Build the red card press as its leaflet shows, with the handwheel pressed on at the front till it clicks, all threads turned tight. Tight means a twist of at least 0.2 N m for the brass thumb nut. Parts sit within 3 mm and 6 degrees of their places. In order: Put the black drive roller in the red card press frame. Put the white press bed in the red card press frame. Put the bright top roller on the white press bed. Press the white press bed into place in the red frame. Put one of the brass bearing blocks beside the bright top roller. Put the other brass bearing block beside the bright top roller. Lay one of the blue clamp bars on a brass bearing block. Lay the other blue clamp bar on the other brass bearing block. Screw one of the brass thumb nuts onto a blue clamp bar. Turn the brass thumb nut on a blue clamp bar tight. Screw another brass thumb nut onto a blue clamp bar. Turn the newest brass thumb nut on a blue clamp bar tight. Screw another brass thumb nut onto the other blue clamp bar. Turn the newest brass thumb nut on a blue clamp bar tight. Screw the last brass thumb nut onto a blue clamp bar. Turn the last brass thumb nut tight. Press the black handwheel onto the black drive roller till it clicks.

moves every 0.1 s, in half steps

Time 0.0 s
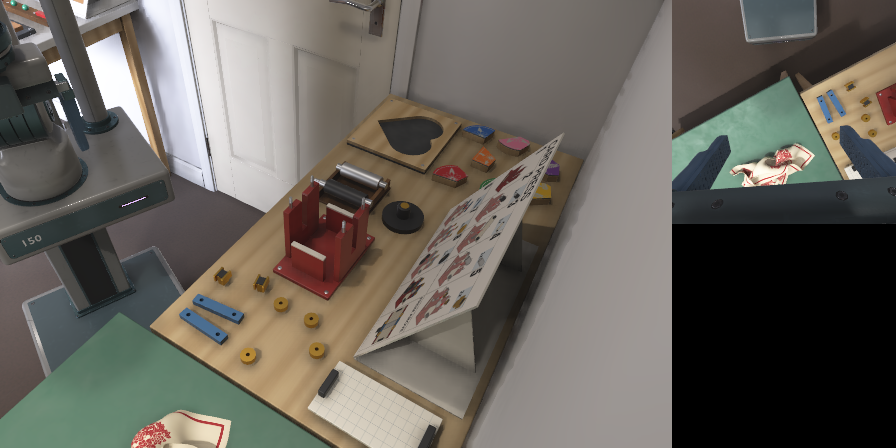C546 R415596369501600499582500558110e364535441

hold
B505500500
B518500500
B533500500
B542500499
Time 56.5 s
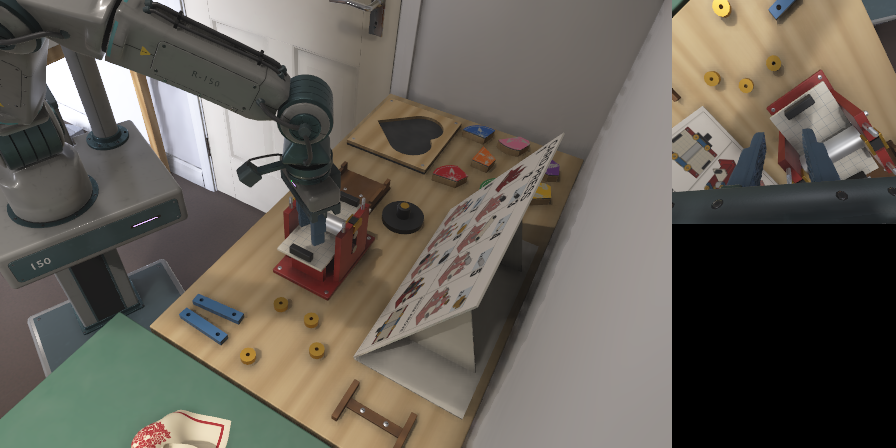C546 R497646389504600502458500591036e414556390

R438534472499540501500
R440536474500540503500
R441538475500540503500
R443540476500540503500
R443542476500540503500
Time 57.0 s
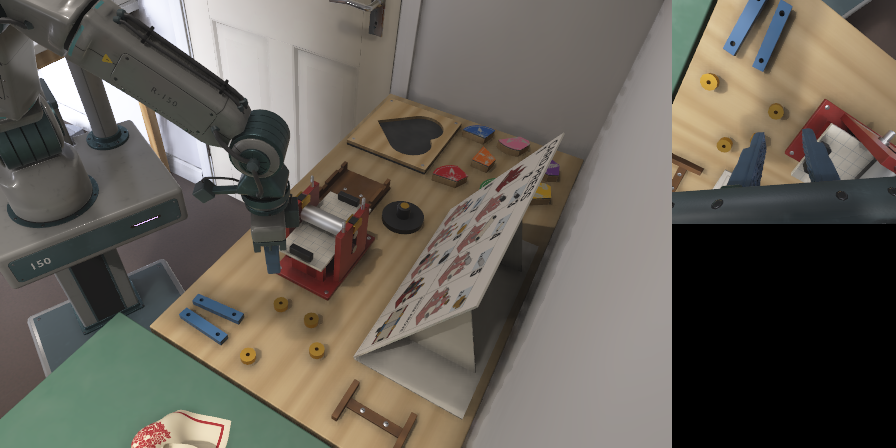C546 R482656382503600501492499600036e407551391

R444544478500540503500
R446544479500540503500
R446544482499540501500
R446546482499540501500
R448546482500538503500
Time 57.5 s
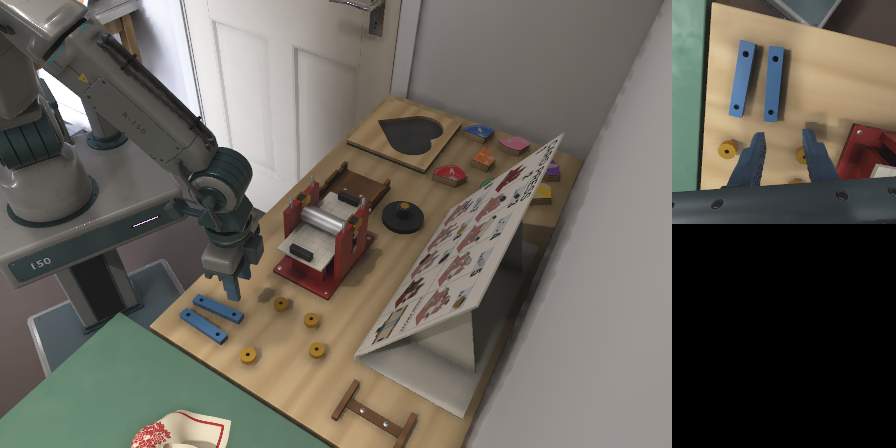C546 R468668377501600500529500596036e405550392

R454544485500534503500
R466532490500526503500
hold
R496504499
R500500500
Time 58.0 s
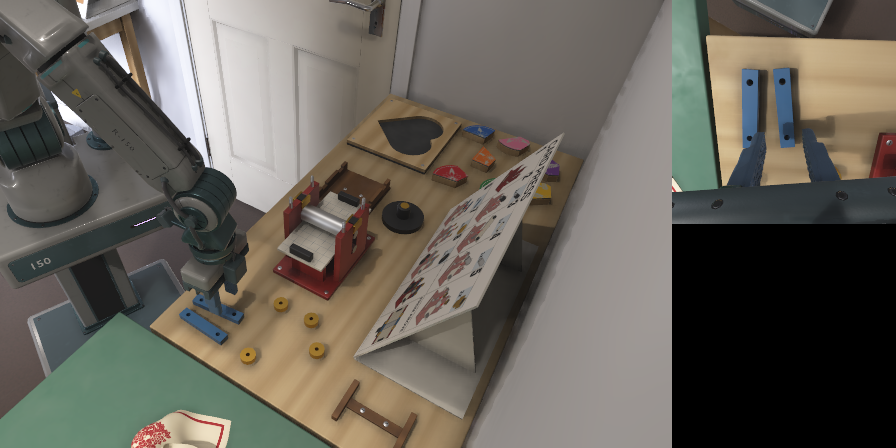C546 R462674375500600500542500591036e405550391

hold
R501510501
R503530503500502500500
R503544503
R501544501
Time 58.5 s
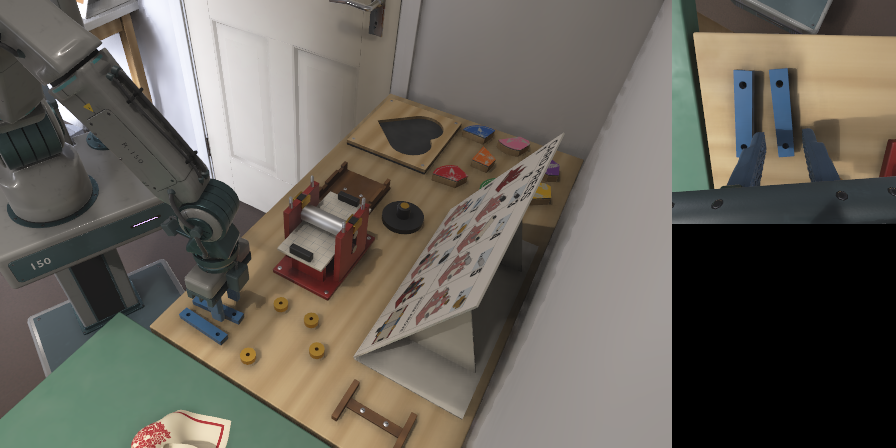C546 R463680375500600500543500590036e408553389

R501534501
R500524500
R500512500
hold
R500500500
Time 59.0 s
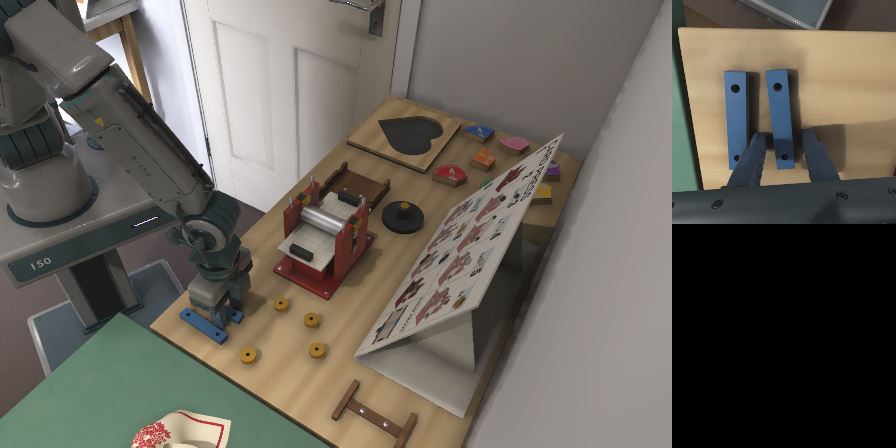C546 R463684375500600500543500590036e412556387

R500500500500500500464
hold
hold
hold
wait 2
R504478504500492500500
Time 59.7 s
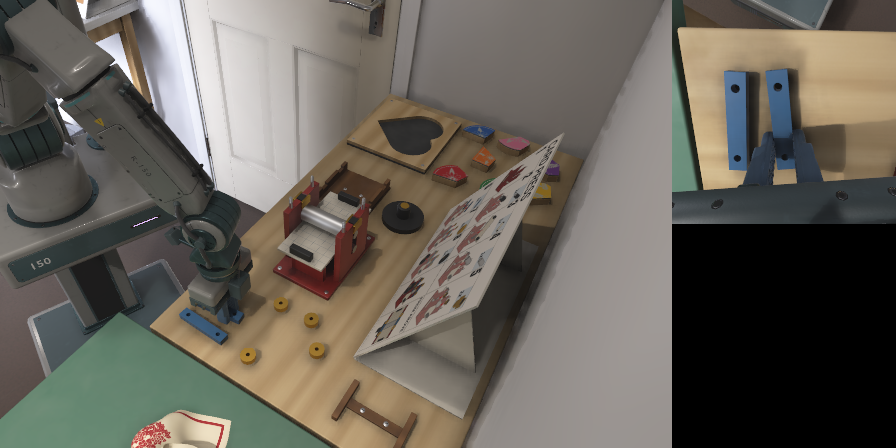C546 R463684375500600500543500590017e412556387

R510456510500484500500
R519438518500472500500
R528436523500466500500e473482511
R538438524500462500500e480486509
R545440525501460499500
